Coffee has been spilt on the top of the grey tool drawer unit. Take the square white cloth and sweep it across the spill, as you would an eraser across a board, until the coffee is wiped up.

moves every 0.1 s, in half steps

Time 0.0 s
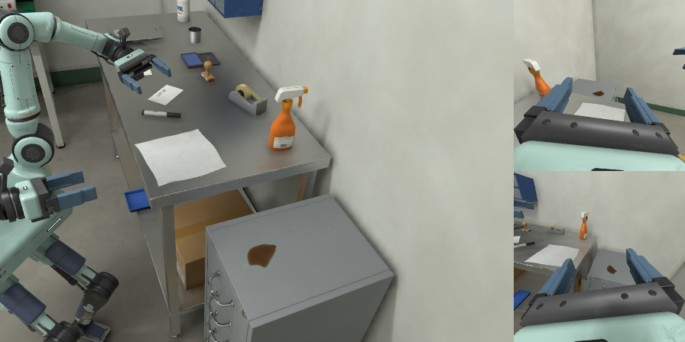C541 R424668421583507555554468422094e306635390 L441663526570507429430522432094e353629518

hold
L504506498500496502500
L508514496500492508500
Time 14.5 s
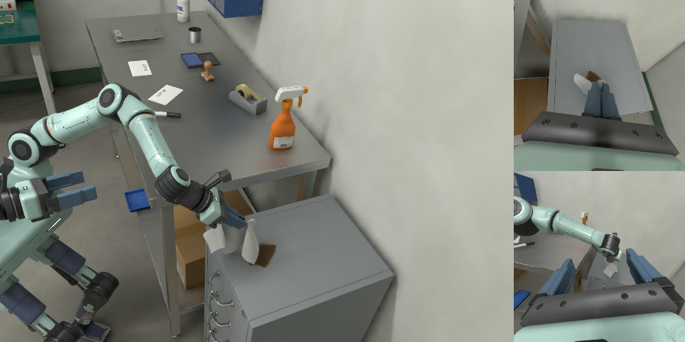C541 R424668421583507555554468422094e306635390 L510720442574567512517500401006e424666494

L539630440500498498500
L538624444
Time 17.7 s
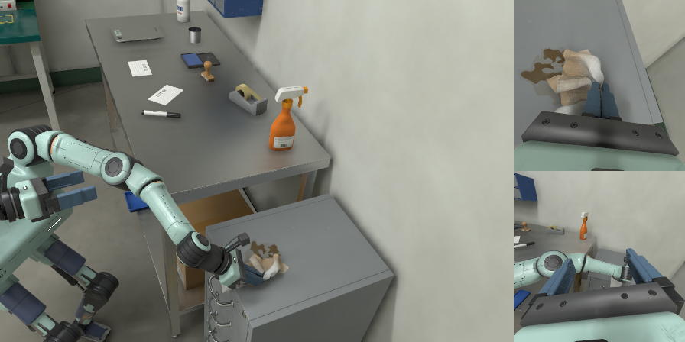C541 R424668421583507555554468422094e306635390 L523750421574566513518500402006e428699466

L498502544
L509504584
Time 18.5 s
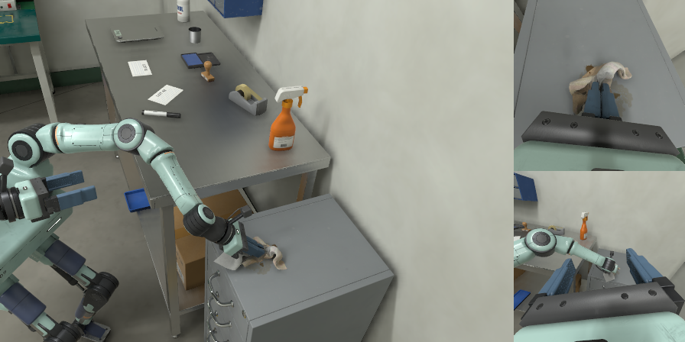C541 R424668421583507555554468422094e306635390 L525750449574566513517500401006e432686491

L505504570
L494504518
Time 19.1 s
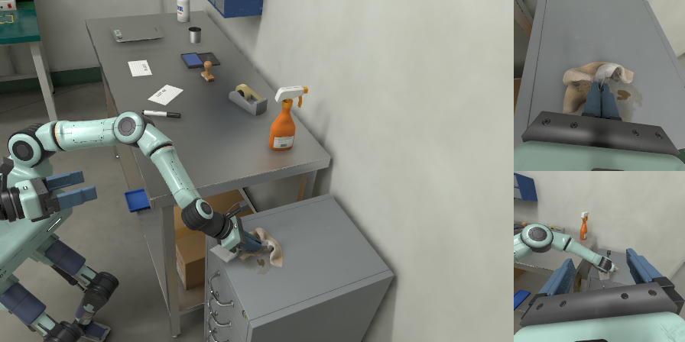C541 R424668421583507555554468422094e306635390 L523750450574566513518500402006e432684493

L457504380
L457504380
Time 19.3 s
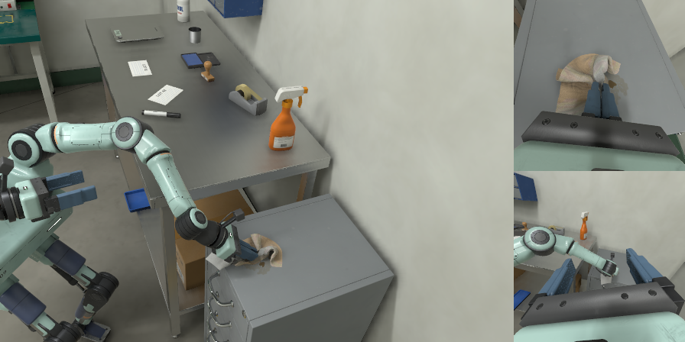C541 R424668421583507555554468422094e306635390 L520750441574566513518500402006e432685487

L459502388
L461502398
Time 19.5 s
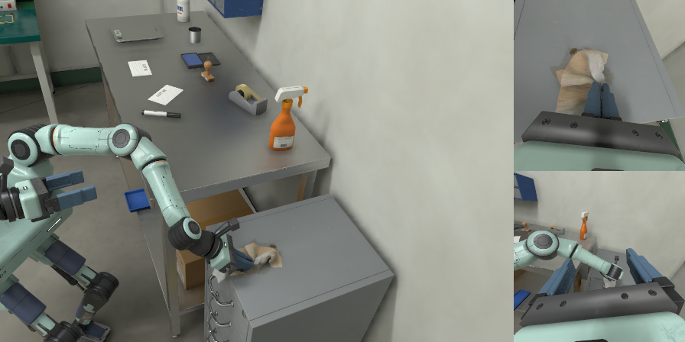C541 R424668421583507555554468422094e306635390 L517750433574566513518500402006e431687481

L475504432
L498504482
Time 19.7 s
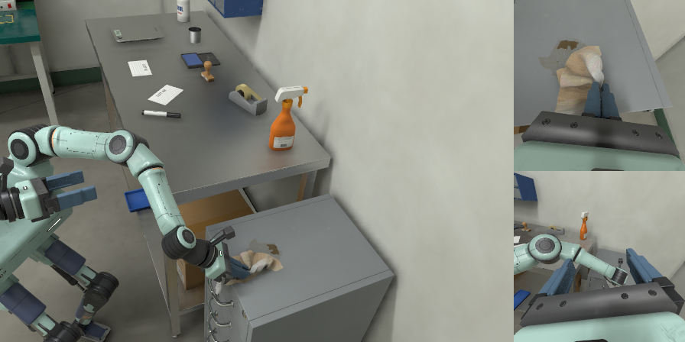C541 R424668421583507555554468422094e306635390 L514750426574566514518500402006e430688477

L520504534
L539504572
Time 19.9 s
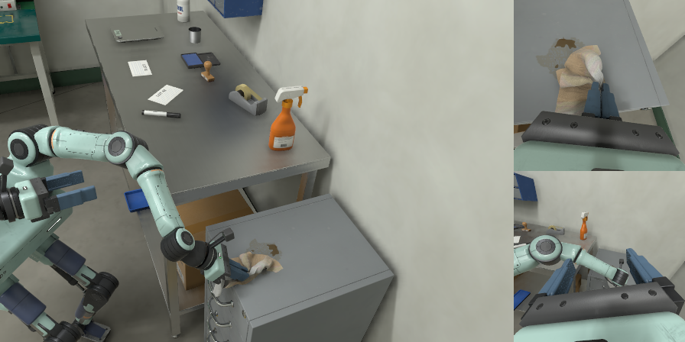C541 R424668421583507555554468422094e306635390 L515750427574566513517500402006e430688477

L551504600
L557504614
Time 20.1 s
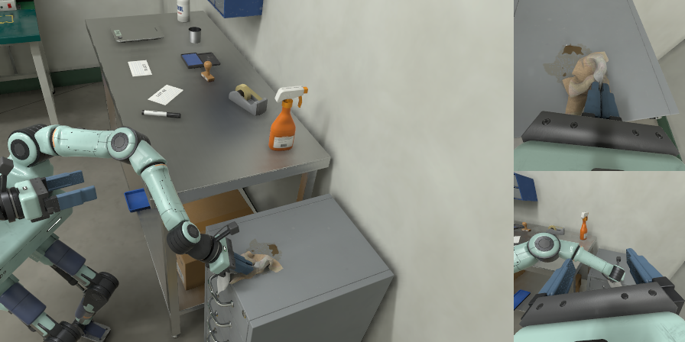C541 R424668421583507555554468422094e306635390 L518750433574566513517500402006e431687481

L557504618
L557504618
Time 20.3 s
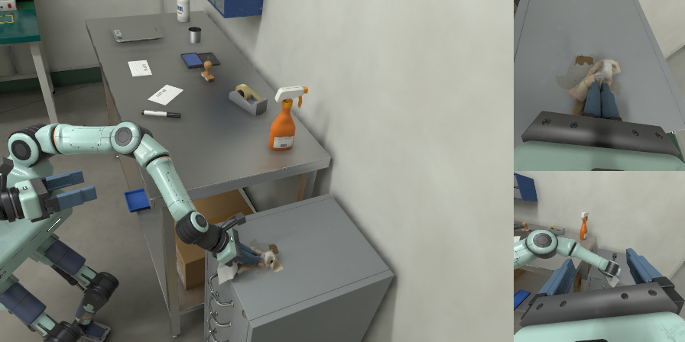C541 R424668421583507555554468422094e306635390 L522750442574566513517500402006e432686487

L555504612
L549504602
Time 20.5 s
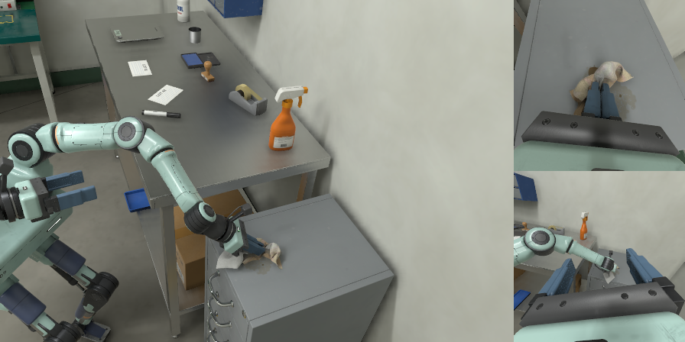C541 R424668421583507555554468422094e306635390 L526750450574566513517500401006e433686492

L537504568
L518504518
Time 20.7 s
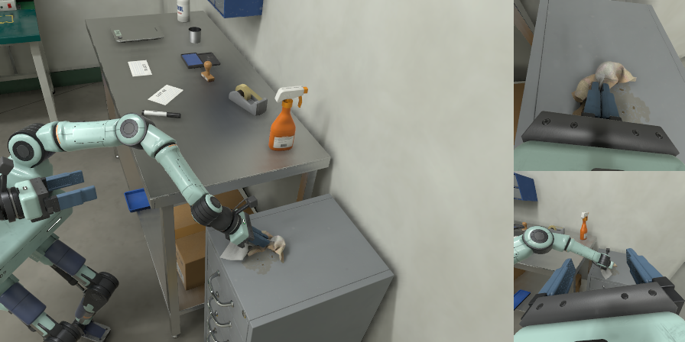C541 R424668421583507555554468422094e306635390 L530750457574566513517500402006e433686495

L500504468
L487504430
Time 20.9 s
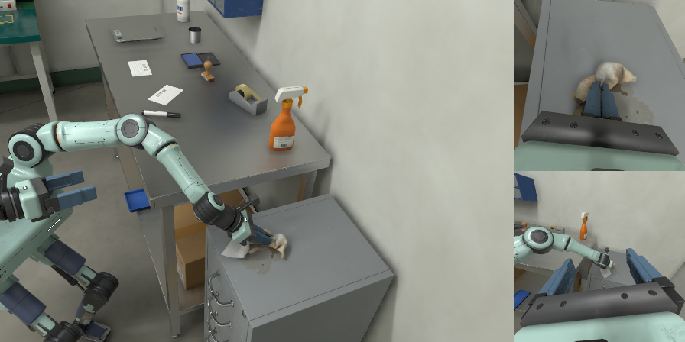C541 R424668421583507555554468422094e306635390 L530750457574566513518500402006e433686495

L479502404
L475502390
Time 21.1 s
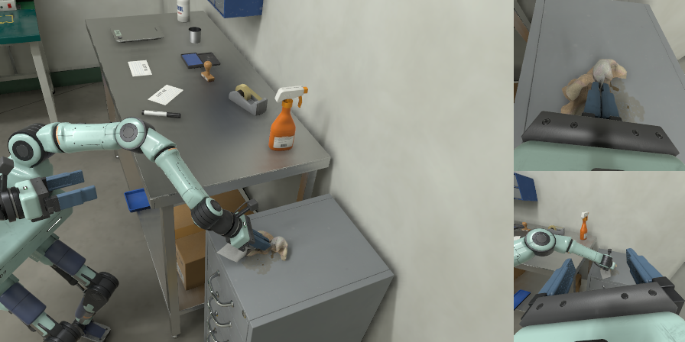C541 R424668421583507555554468422094e306635390 L529750451574566513518500402006e433688491

L473502382
L473502378
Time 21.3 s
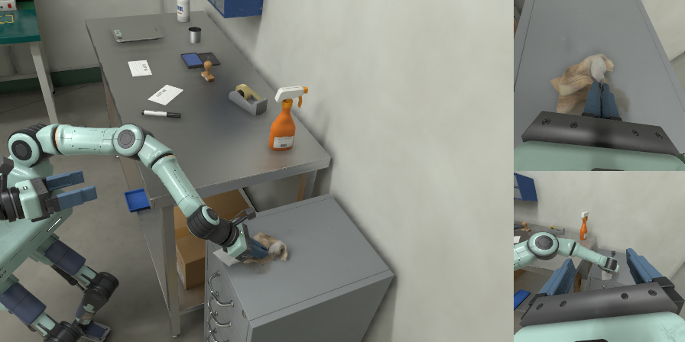C541 R424668421583507555554468422094e306635390 L527750443574566513518500402006e432690485

L471502378
L473502382
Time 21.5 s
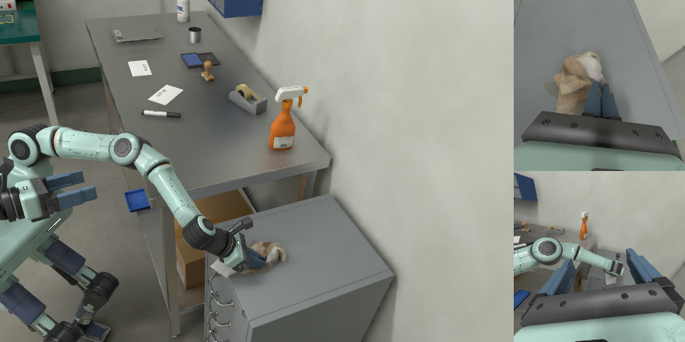C541 R424668421583507555554468422094e306635390 L525750434574566514518500402006e431692478

L473502392
L477502404
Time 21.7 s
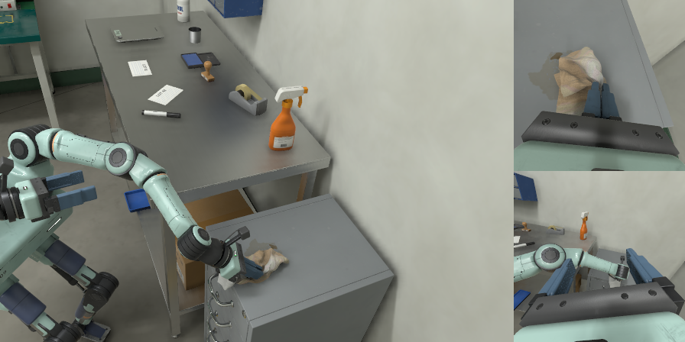C541 R424668421583507555554468422094e306635390 L524750426574566513518500402006e430696471

L481502438
L490502488
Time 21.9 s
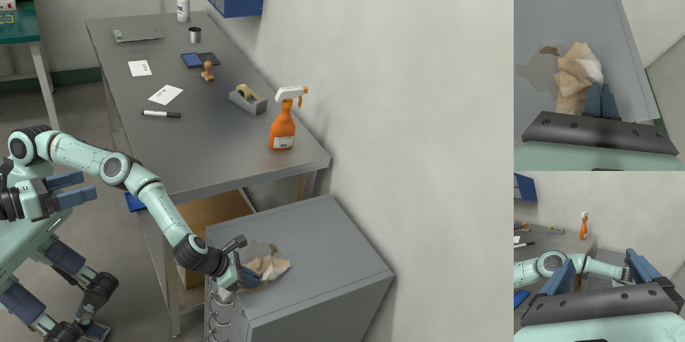C541 R424668421583507555554468422094e306635390 L522750420574566513518500402006e427699465

L500502540
L507504580
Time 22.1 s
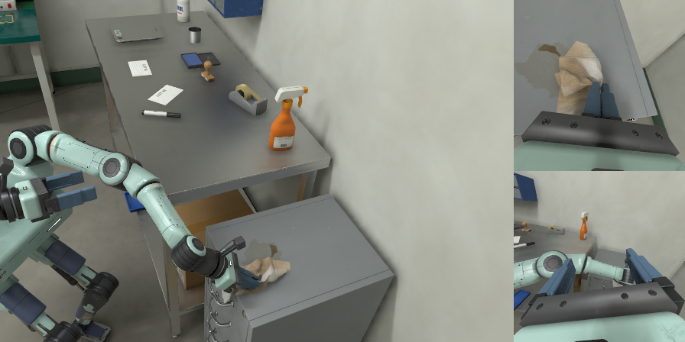C541 R424668421583507555554468422094e306635390 L521750421574566513517500402006e428697467

L511504610
L513504624
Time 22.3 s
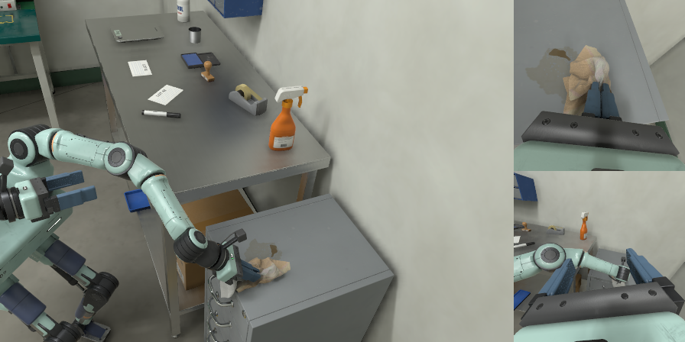C541 R424668421583507555554468422094e306635390 L522750428574566513517500401006e430693474

L513504634
L513504638
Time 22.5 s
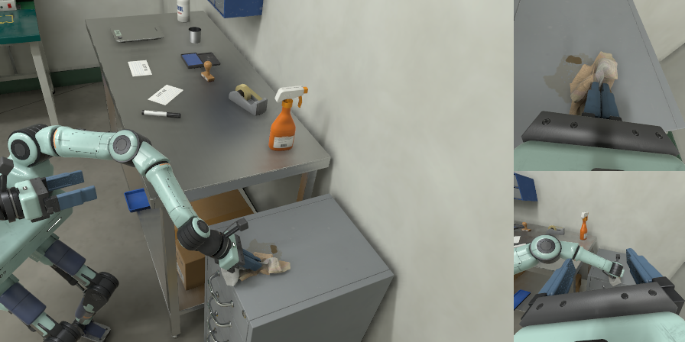C541 R424668421583507555554468422094e306635390 L523750437574566513517500401006e432689483

L513504638
L513502632
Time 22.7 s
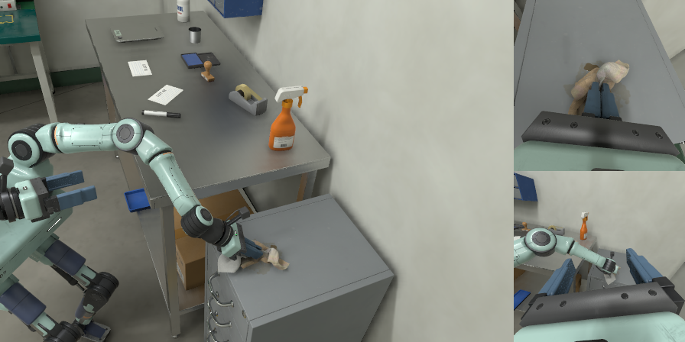C541 R424668421583507555554468422094e306635390 L524750445574566513517500401006e432685490

L511504622
L511504610
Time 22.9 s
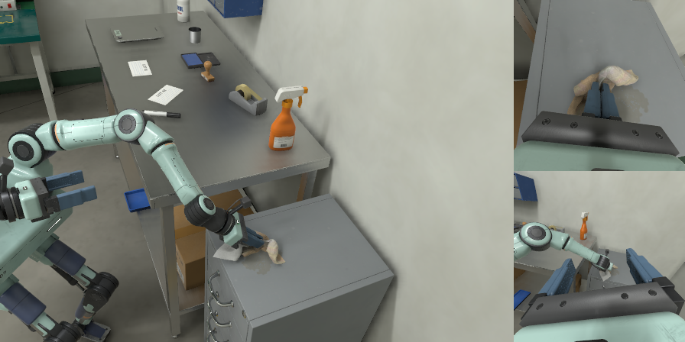C541 R424668421583507555554468422094e306635390 L525750457574566513517500401006e432682497

L509504586
L506504556
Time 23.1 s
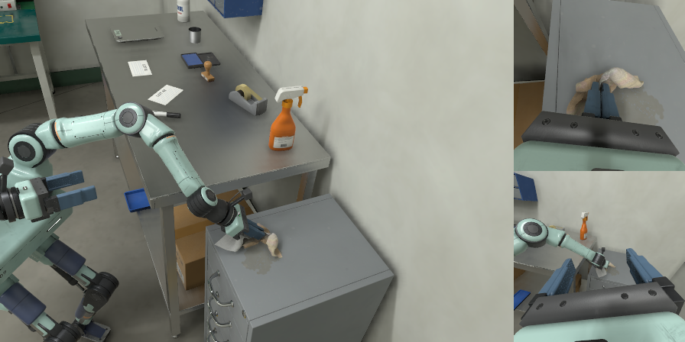C541 R424668421583507555554468422094e306635390 L526750465574566513517500401006e431680502

hold
hold
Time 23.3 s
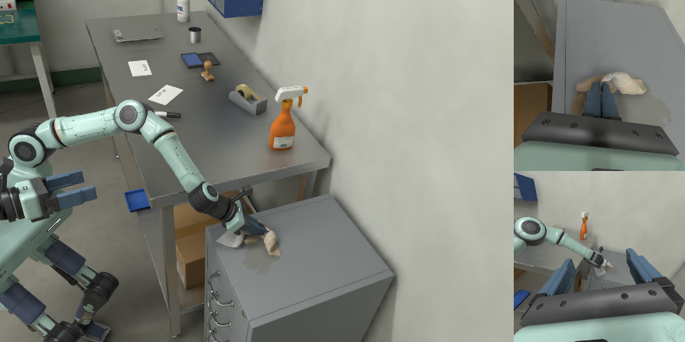C541 R424668421583507555554468422094e306635390 L526750468574566513517500401006e431679503

hold
hold
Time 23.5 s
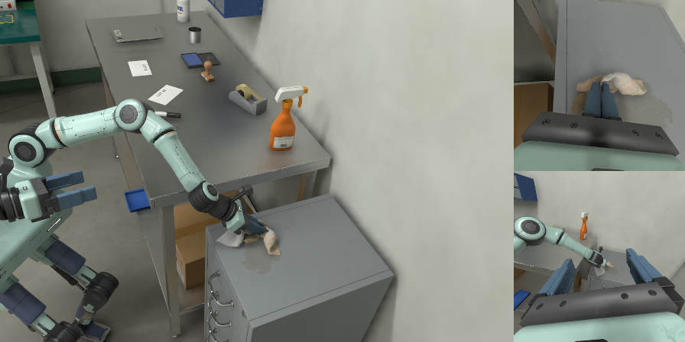C541 R424668421583507555554468422094e306635390 L526750468574566513517500401006e431679504

hold
L494480506500496500500
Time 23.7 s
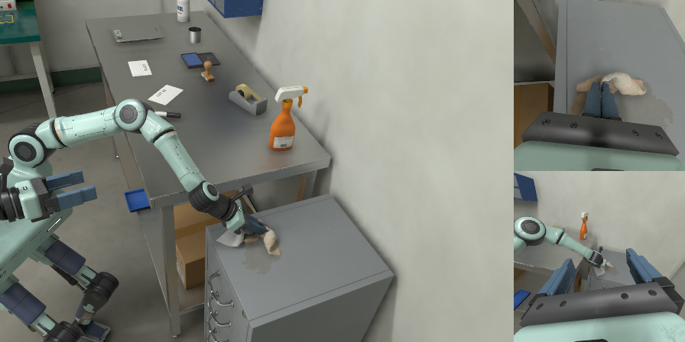C541 R424668421583507555554468422094e306635390 L526750468574566513517500401006e431679504

L488456510500492500500
L482420516500488498500
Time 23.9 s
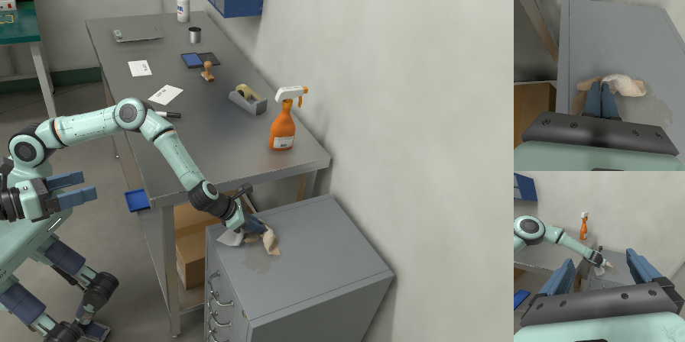C541 R424668421583507555554468422094e306635390 L526750469574566513518500402006e430678504

L474394520500486498500
L468372524502482498500
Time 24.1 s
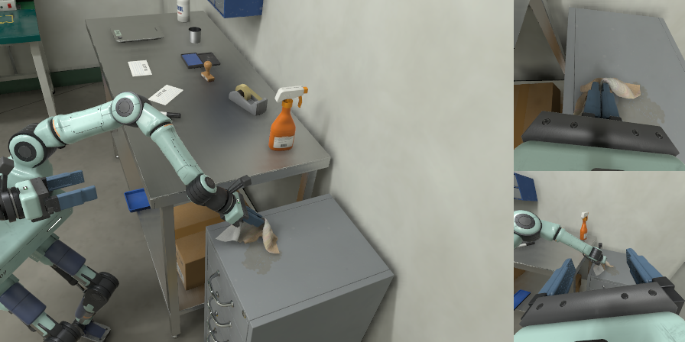C541 R424668421583507555554468422094e306635390 L524741470574565516522500402006e428673505

L464360528502480500500
L462354530502478500500
